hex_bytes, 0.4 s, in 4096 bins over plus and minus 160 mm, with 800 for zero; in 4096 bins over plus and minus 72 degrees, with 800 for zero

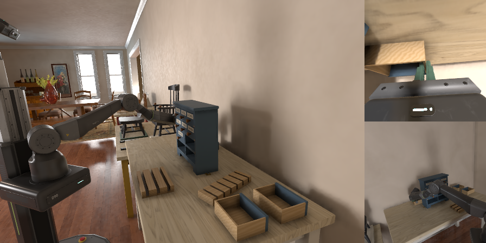R 113 425 1341, 62 77 19, -30 0 95, 5. Base. Camera 1252, -1 21 98, 100 4 0

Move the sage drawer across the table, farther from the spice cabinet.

75F8517307FE7F5814FFF800800800
